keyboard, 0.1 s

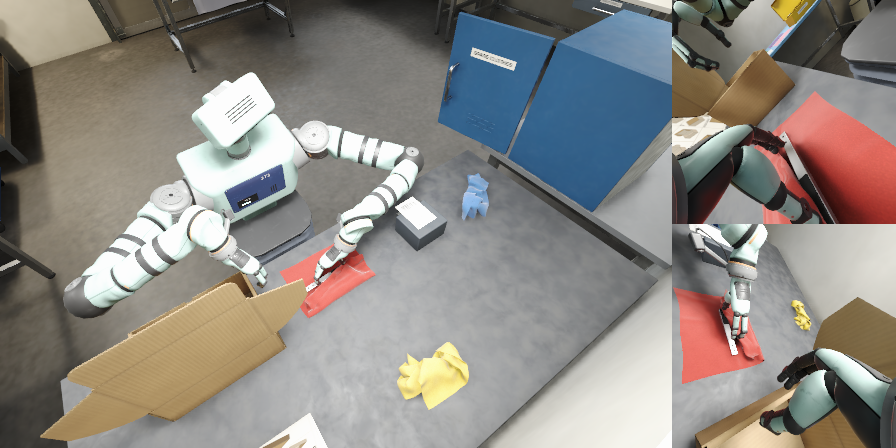R -270 742 414, -15 99 8, 86 17 -47, 40, tips 12 13 105, 18 65 106, 3 65 105. L -84 891 502, -1 100 -1, 80 2 60, 81, tips 13 9 104, 18 -87 105, 3 -88 105. Base. Camera 925, -6 79 61, 100 7 0

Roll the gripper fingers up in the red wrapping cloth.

L> a1 r3 w2 x1
